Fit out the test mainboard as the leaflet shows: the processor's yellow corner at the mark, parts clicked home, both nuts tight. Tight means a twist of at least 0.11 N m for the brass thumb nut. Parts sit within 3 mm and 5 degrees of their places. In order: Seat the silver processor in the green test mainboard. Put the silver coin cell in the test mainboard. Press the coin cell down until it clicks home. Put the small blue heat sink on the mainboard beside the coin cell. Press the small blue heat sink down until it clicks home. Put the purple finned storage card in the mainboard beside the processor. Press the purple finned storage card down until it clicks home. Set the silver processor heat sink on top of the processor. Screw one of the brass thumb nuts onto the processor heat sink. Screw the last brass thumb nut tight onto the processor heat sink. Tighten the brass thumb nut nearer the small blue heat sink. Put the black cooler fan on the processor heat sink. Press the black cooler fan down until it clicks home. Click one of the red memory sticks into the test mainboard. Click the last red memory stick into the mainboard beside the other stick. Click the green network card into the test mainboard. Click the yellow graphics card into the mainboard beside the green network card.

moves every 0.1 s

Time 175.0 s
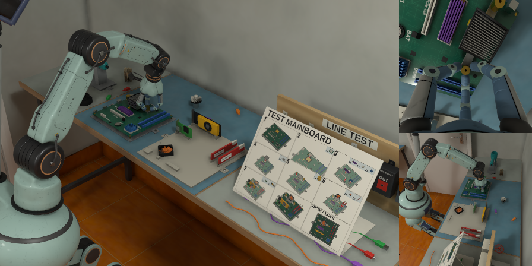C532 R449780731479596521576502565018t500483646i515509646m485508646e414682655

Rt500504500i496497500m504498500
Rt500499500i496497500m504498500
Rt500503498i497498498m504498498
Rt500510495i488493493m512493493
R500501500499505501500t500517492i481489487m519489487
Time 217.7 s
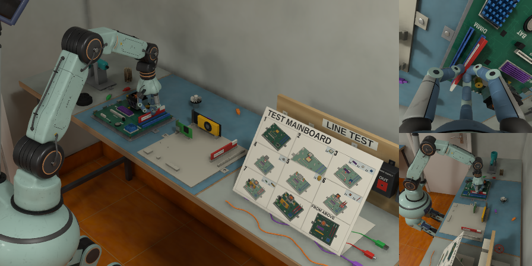C532 R453780721503600497431504572002t500490645i506507645m496507645e409679655

R498502501t500497500i502501500m498501500
R498499501
R499496501m500500499
Rt500501499
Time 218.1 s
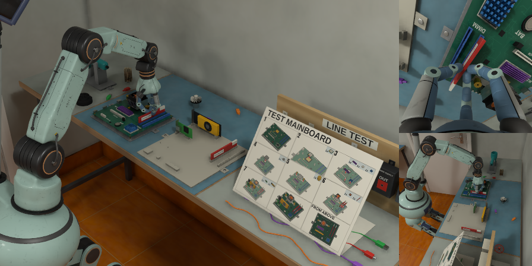C532 R453779721503600496431505572008t500486645i508508645m493508645e409679655

R500499500t500502499
hold
hold
R504489497t500496500i505502501m493503501
R509478492502500499500t500494500i507502501m492502501
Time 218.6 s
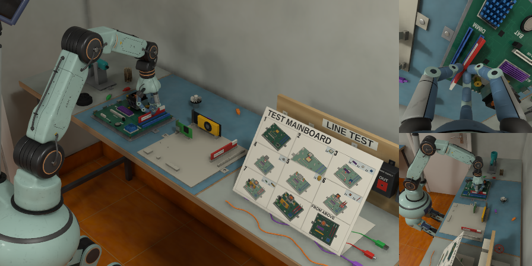C532 R453777720503600496431505572009t500486645i509508645m492508645e409679654

R518474483507500495500t500495501m492502501
R526478475513499491500i505501501
R528484473516499488500t500500501m497500501
R527489473517500485500
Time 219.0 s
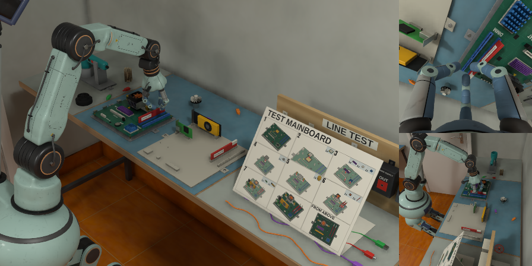C532 R464768712514598513430501572021t500481646i516510646m485510646e404670641

R528492473516500483500
R531493471514500483500
R538495467507501487500
R545496461501502491500
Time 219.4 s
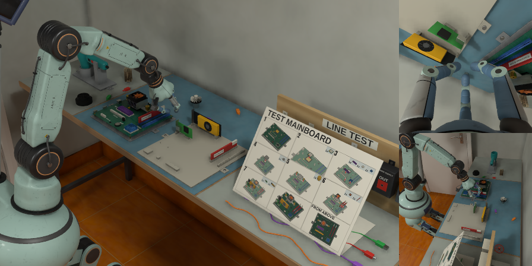C532 R478764699536588531431502572022t500481646i516510646m484510647e398665630

R548498460497502494500
R548499460494502496500
R546501463491502502500
R542502467489501509500
